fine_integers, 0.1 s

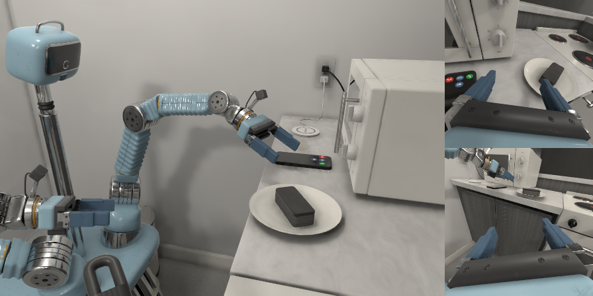R 317 -257 928, 89 44 -12, 45 -84 30, 94. L 670 15 999, 83 -41 -38, -44 -90 0, 94. Camera 720 -776 1335, -24 89 -39, 97 26 0
31653,-25703,92837,-21159,-8544,-20138,9400,67039,1506,99858,23566,-5450,15720,9400

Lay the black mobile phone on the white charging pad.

31653,-25700,92840,-21164,-8554,-20152,9400,66264,7130,99384,25310,-3794,15321,9400
